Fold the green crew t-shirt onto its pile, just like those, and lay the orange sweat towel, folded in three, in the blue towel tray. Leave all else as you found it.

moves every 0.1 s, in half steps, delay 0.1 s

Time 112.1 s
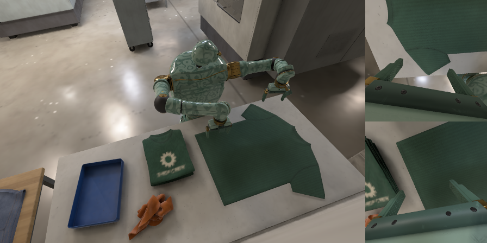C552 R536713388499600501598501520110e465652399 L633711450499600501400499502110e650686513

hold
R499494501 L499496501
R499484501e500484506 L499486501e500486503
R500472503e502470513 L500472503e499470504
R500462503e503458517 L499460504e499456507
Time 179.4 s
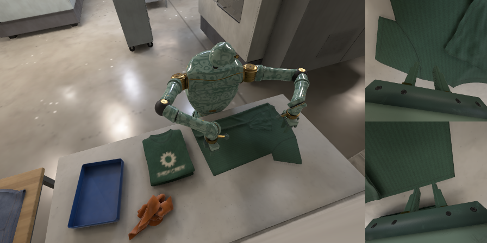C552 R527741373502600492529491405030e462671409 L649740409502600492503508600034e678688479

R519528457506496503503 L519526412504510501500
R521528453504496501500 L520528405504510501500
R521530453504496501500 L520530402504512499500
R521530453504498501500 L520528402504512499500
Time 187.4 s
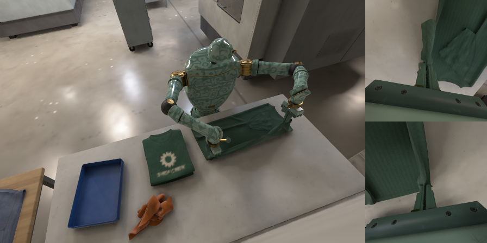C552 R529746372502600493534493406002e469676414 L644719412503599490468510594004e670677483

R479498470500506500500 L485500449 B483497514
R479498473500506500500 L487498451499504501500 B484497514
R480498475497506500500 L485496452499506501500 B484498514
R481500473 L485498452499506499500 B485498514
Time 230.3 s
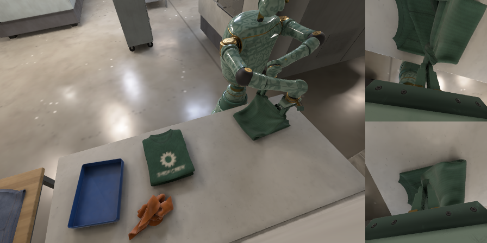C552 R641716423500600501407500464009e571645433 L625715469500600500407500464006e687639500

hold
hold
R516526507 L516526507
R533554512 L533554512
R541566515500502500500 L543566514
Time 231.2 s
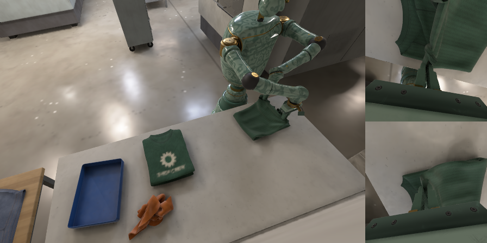C552 R651732427500600501406500465009e583656435 L634731473500600500407500464006e695648502

R523546508 L523546508
R518542507 L518542507
R517540508 L517540506
R518542507 L518540507
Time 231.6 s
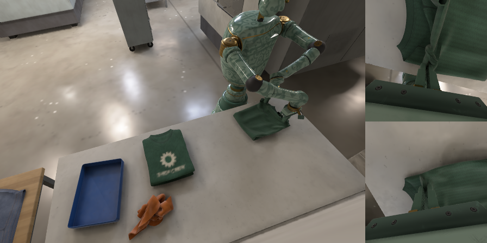C552 R656743429500600501406500465009e590663438 L640742475500600500406500465006e699656503

R518540507 L516540507
R514532506 L514534506
R509524503 L510526504
R507520504 L507520501
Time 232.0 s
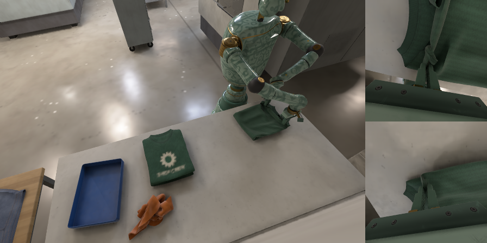C552 R660751430500600501406500465009e594668442 L643751476500600500406500465006e700661505

R506518503 L506520503
R504510501 L506512503
hold
hold
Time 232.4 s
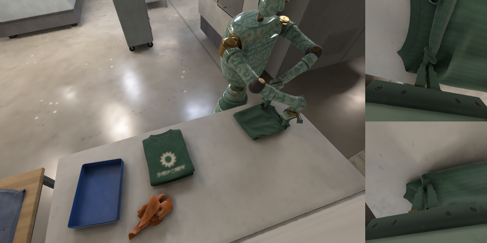C552 R661755431500600500407500465009e596671443 L645755476500600500406500465006e701664506

hold
hold
R506504503 L503504503
R509508506500502500504 L507508504500500500510
R511508506 L511508506500500500507
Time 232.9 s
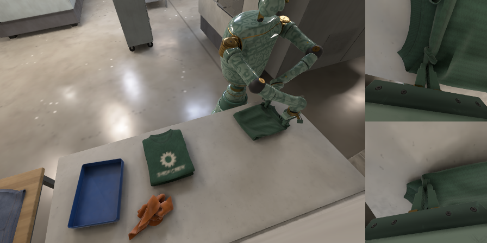C552 R662755431500600500407500465009e597671444 L645755476500600500406500465006e701664506

R511502506500500500513 L513504504500500500520
R511500506 L513500504
R511500506500500500513 L513498504500500500526
R514500506 L511500506
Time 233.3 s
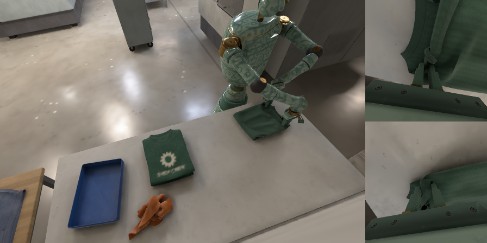C552 R664756432500600500406500465026e600672445 L648756477500600500406500465013e703665507

R514500506500500500513 L511500506500502500539
R511500506 L513500507
R513500507 L514500506
R517500508 L518500507
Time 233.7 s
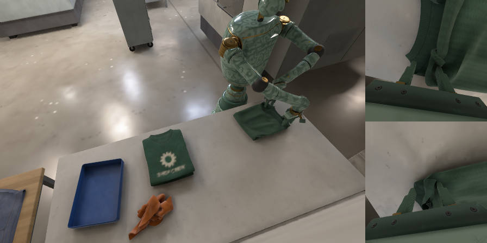C552 R667757433500600501406500465052e603673447 L650756478500600500406500465052e705664508

R523500508 L523500508
R526500511 L526500511
R526500511 L526502511
R526500511 L526502511
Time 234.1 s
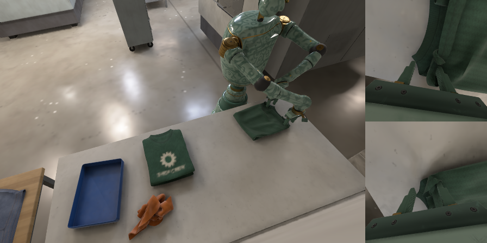C552 R672757434500600501406500465052e607673451 L655756480500600500406500465052e709664511

R526500511 L526500511
R524500510 L527500510
R524502510 L526500508
R526502511 L524500510
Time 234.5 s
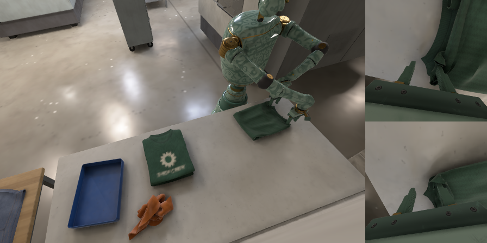C552 R677757437500600501406500465052e613674456 L660757482500600500406500465052e714663514

R524498510 L523498508499500499503
R507486504 L507488504
R487472499499500499504 L490474499500498500503
R474458492 L479460493
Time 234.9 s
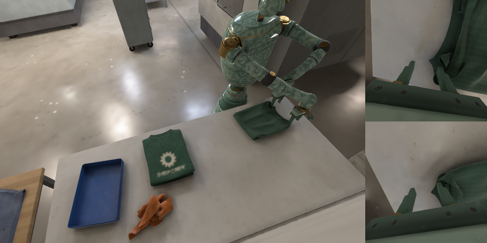C552 R681756439500600500406500465052e618675461 L665756484500600499406500465055e717662516

R470452493500500500500 L474454492
R470450496 L473454493
R469452497501500501504 L474454492500502500504
R472458495 L479458493
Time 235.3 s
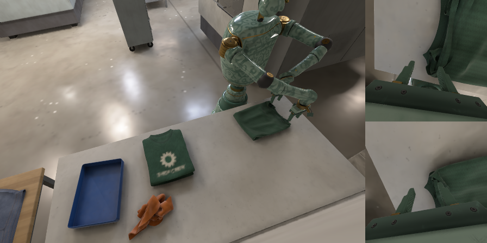C552 R676747437500600500406500465056e609667450 L660747482500600499406500465056e715656514

R476466496500500500500 L482466496
R487478499 L489480497
hold
hold
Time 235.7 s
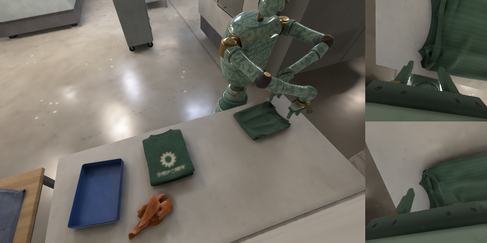C552 R671740436500600500406500465060e603662444 L656740481500600500406500465060e713651512

hold
hold
B499495499
B496486499
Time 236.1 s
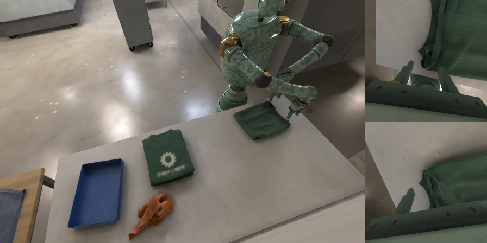C552 R671740436500600500406500465060e603662445 L656740481500600500406500465060e713651512

B494475498
B492466496
B490460496
B489456496
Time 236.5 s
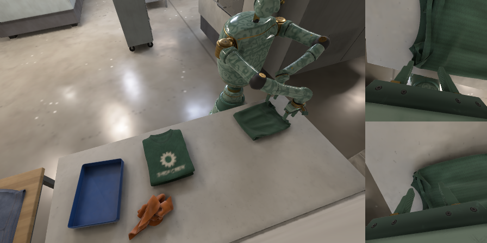C552 R661740433500600500406500466060e592662442 L646740477500600500406500466060e703651508

B488453495
B488452495
B489453495
B490458496
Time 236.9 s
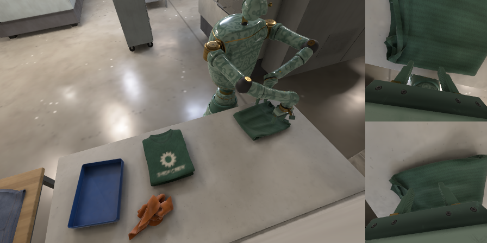C552 R640740426500600500406500467060e572662436 L626740471500600500405500467060e683651501

B491466497
B493475497
B496484498
R501500501
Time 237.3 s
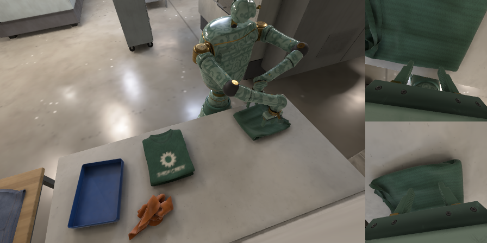C552 R623740421500600500405500468060e556662431 L610740466500600500405500468060e668651495

hold
hold
hold
hold
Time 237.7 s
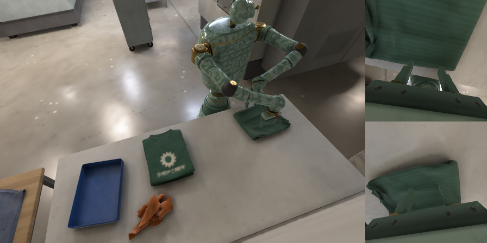C552 R622740420500600500405500468060e554662431 L609740465500600500405500468060e666651494

hold
hold
hold
hold
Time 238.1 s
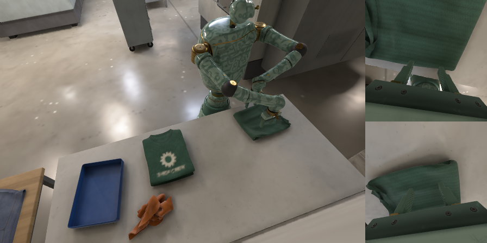C552 R622740420500600500405500468060e554662431 L609740465500600500405500468060e666651494

R474504492500500500496 L473504487500500500496
R449510481500500500490 L447512474500500500490
R429516472 L426516464
R422518471500500500496 L421516461500500500496
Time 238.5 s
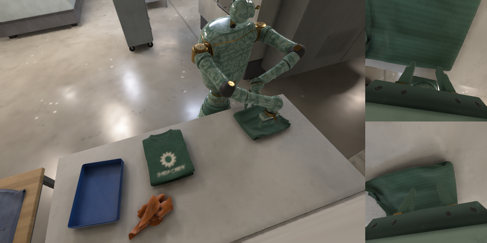C552 R617741418500600500405500468050e549662428 L603741463500600500405500468050e661653491

R428516474 L425514465
R440512478 L436512471
R465506488 L463506483
L487502493
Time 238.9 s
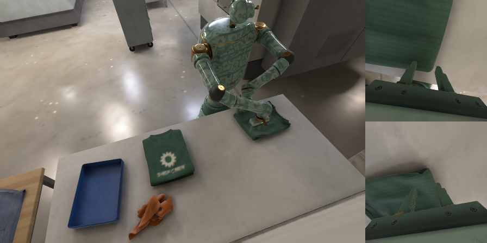C552 R602745412500600500405500468046e536663424 L588745455500600500405500468046e646658485

L500500500
hold
hold
hold
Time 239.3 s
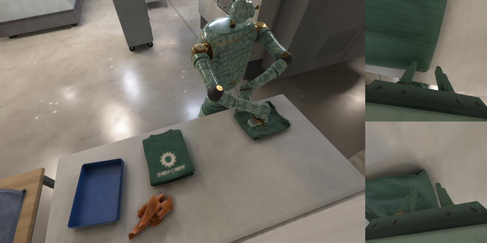C552 R600745412500600500405500468046e534663423 L586745454500600500405500469046e644659484

R501514501 L499514501500498500500
R501530501500498500500 L499528501
R500542503 L499540501500498500500
R500546503500498500500 L499542501500498500500
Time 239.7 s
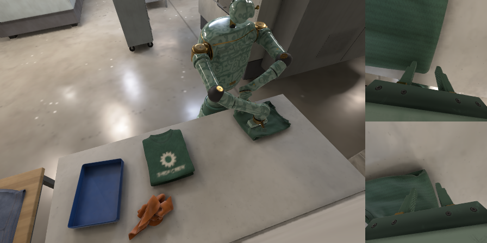C552 R601748412500600500405500468046e535665424 L586748454500600500405500468046e644661484

R500544503 L497540503500498500500
R500536503500498500500 L497534503500498500500
R501524501 L499524501
R499516501 L500516500
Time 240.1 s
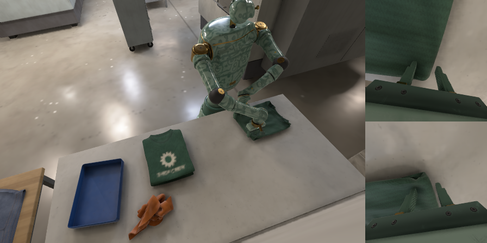C552 R601757412500600500406500466046e537670426 L586756454500600500406500466046e642667485

R500510500 L500512500
R500510500 L499510501
L500506500
R499504501 L501504501
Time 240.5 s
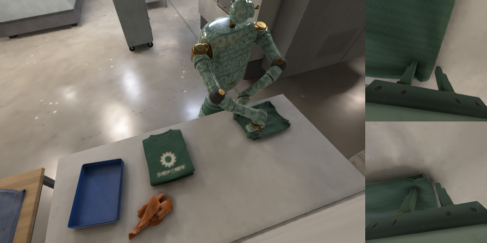C552 R601760412500600500406500466046e538672427 L586759454500600500406500466047e641669485

hold
hold
hold
R501502501500500500496 L501502501500500500496
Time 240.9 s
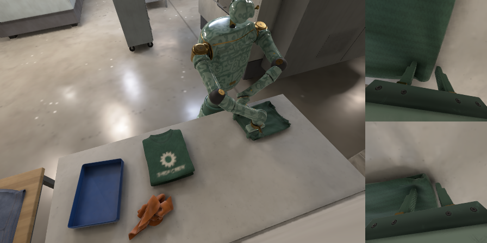C552 R601760412500600500406500466046e538672427 L586759454500600500406500466046e641669485

R503502503 L504502501
R503502503499500501496 L504502501499500501496
R503502503 L504502501
R503502503501500501496 L506502503500498500496
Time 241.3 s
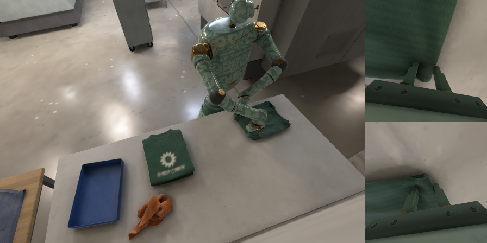C552 R601760413500600500406500466038e538672427 L586759454500600500406500466038e641669485

R506502503 L506502503
R504502501500500500496 L504502501501500501496
R503502503 L506502503
R503502503499500501496 L506504503500500500496
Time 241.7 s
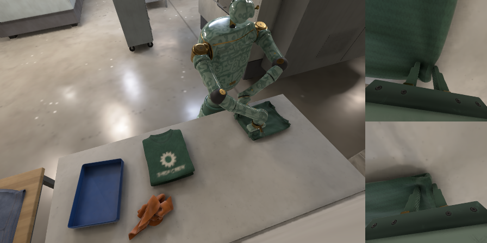C552 R602760413501600500406501466030e539673427 L587759455500600500406500466031e642669486

R504502504 L506504503
R503502503500500500496 L504502501500500500496
R504502501 L506502503
R504502501501500501496 L506502503500500500496
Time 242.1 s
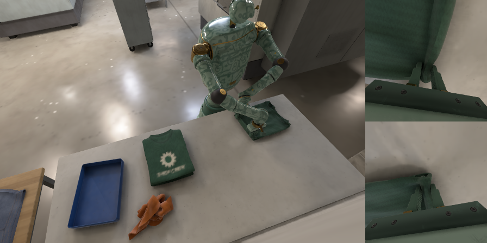C552 R603760413501600500406500466023e540673427 L588759455500600500406500466023e643669486

R506502503 L506504503
R506502503500500500496 L506504503500500500496
L506502503
R503504503500500500496 L504502501500500500496
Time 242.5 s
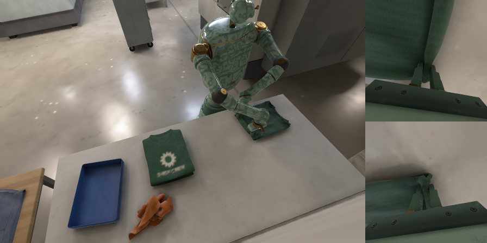C552 R604760414500600500406500466016e541673428 L589759455500600500406500466017e644668486

L504504501
R501502501500500500496 L503504503500500500496
L501502501
R500502500500500500497 L501504501500500500497
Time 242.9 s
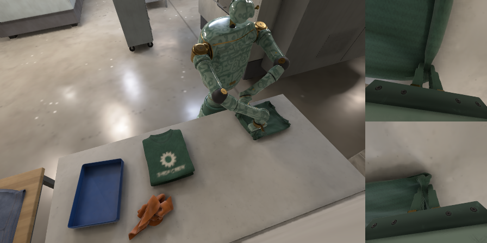C552 R605760414500600500406500466011e541673428 L590759456500600500406500466013e645668486

hold
R500502500499500501497 L501504501501500501497
L500502500501500501506
R499504499500500500500
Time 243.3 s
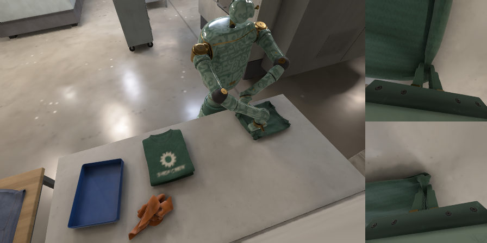C552 R605760414500600500406500466007e542673428 L590759455500600500406500466012e645668486

L501504501500500500506
hold
L501504501500500500506
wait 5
R503486500 L504486501
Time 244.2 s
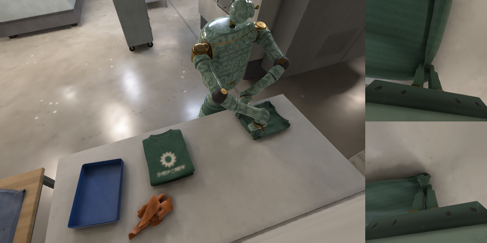C552 R605760414500600500406500466007e541673428 L590759455500600500406500466011e645668486

R504468501 L506468503
R507458501 L507460504500500500506
R507456504 L507458504500500500506
R507456504 L506456503500500500506
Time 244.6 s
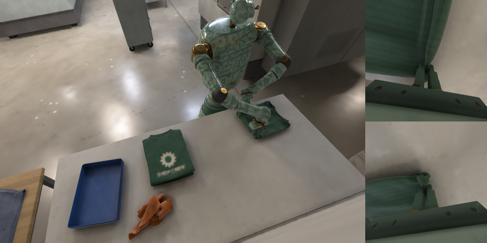C552 R606755414500600500406500466007e541670427 L591754456500600500406500466009e647664486

R509454506 L506454503
R513442507 L511444506
R517430508 L517430508
R521424510 L521424510
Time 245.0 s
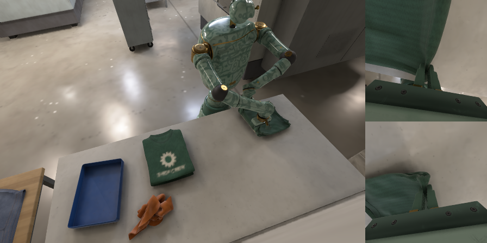C552 R608744415500600500406500466007e541663425 L593744456500600499406499466008e651657486

R521424510 L521424510
R521424510 L520424508
R520424508 L520424508
R520424508 L520422508
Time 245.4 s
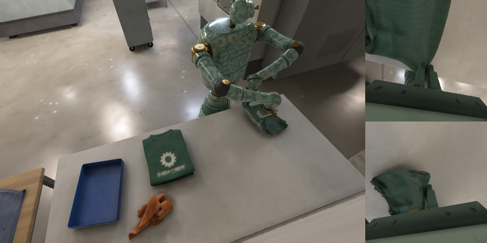C552 R612728417500600500406500466007e543654425 L597727458500600499406499466008e657644489

R520426508 L520426508
R511434506 L511434506
R503440503 L503442503
R497436500 L497438500
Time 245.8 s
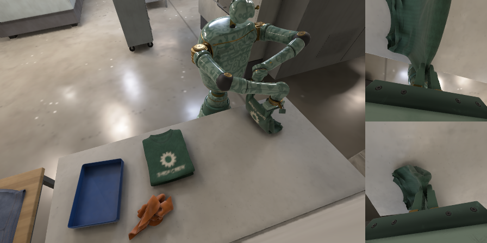C552 R616713418500600500406500466007e545645426 L601712460500600499406499466008e661633493

R497428500 L497428500
R497420500 L497418500
R496414501 L497414500
R497412500 L497412500
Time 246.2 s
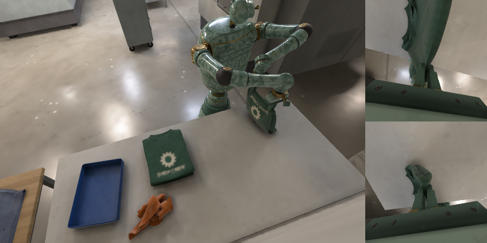C552 R616698418500600500406500466007e544636426 L601697459500600500406500466008e661623496

R497412500 L497412500
R496418501 L499418501
R496424501 L499424501
R499434501 L497434500
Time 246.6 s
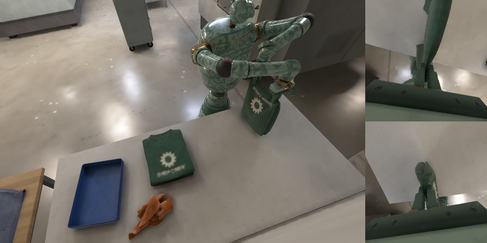C552 R615679418500600500406500466007e544625429 L600678459500600500406500466008e659612501

R499446501 L497446500
R499470501 L499470501
hold
R500500500
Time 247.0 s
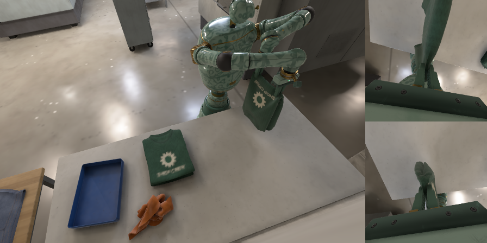C552 R615668418500600500406500466007e544619432 L600667459500600500406500466008e657606504

R500500500500498500500
hold
L499498501
hold
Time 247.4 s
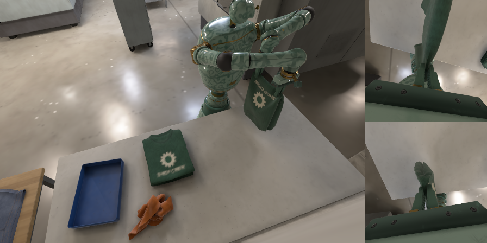C552 R615668418500600500406500466007e544619432 L600667459500600500406500466008e657606504

hold
hold
hold
hold
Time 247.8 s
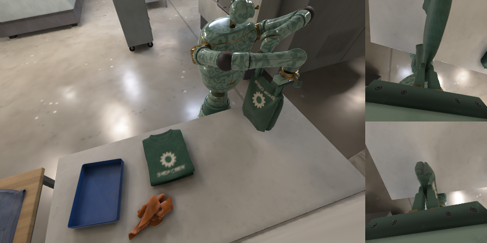C552 R615668418500600500406500466007e544619432 L600667459500600500406500466008e657606504

hold
hold
hold
hold
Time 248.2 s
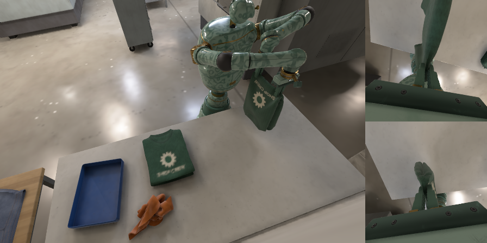C552 R615668418500600500406500466007e544619432 L600667459500600500406500466008e657606504

hold
hold
hold
hold
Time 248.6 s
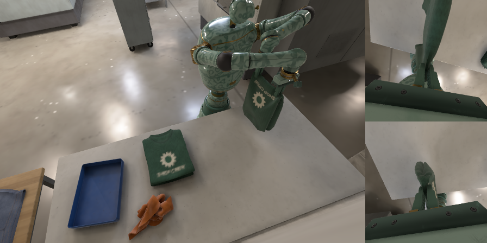C552 R615668418500600500406500466007e544619432 L600667459500600500406500466008e657606504

R494496503500508500500 L506498506500508500500
R490496504500514500500 L511496511500514500500
R489494506500518500500 L514496514500518500500
R487494507500520500500 L517496514500520500500
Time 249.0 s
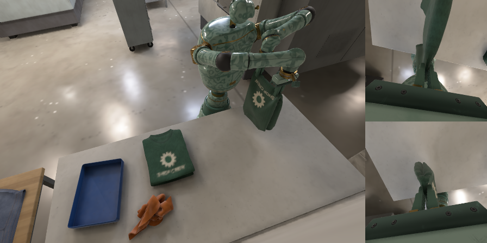C552 R614668418500600500404500472007e543619431 L601667460500600500404500472008e659607504

R484494507500522500500 L519494515500522500500
R483494509500524500500 L520494517501524499500
R482494513500526500500 L523494517501526499500
R480494514500528500500 L524494515499528499500e528520508
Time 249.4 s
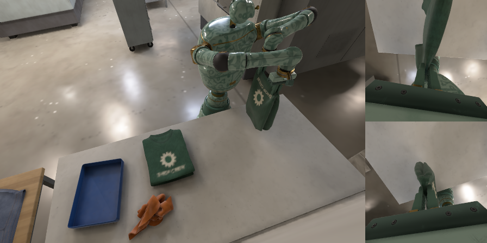C552 R611667420500600500401500489007e540618430 L606666464500600500401500489008e663608507

R480494514500530500500 L526494514499530499500e527522507
R479492516500530500500 L526496514501530499500e526516511
R478492517501532501500 L526494514501532499500
R478492520501532501500 L527492513500532500500
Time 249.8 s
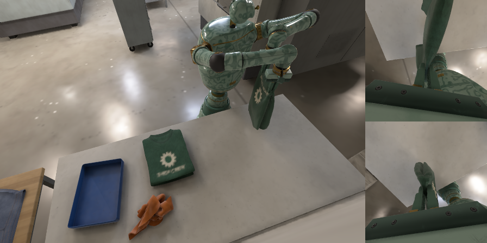C552 R606666423500600500401500511007e535618429 L611665466500600500401500511008e669612509

R478494523500532500500 L528494511500532500500
R479494524500534500500 L527494510500532500500
R479494524500534500500 L526494508501532499506
R478492526503532500500 L525494505500534497500
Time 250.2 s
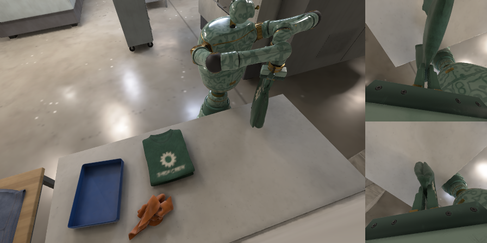C552 R602665427500600499406500535007e530618428 L617664469499600500406500535008e675615512

R479492527503532500500 L524492504499534499500
R480494528501534501500 L524492504500532500500
R482494530500532500500 L524494504500530500500
R483494531500530500500 L521494501500530500500
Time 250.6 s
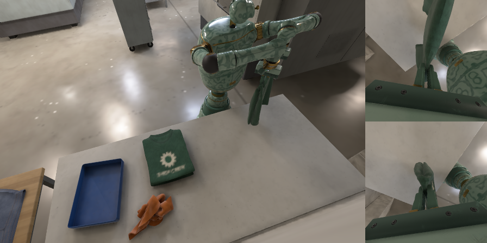C552 R597663433500600500418500557007e526618427 L622663469500600500417500556008e678618514

R485494530500530500500 L520494500501530499500
R486494528501530501500 L518494498500530497500
R489494528501526501500 L516494498499526499500
R489494528500524500500 L514496500500524500500
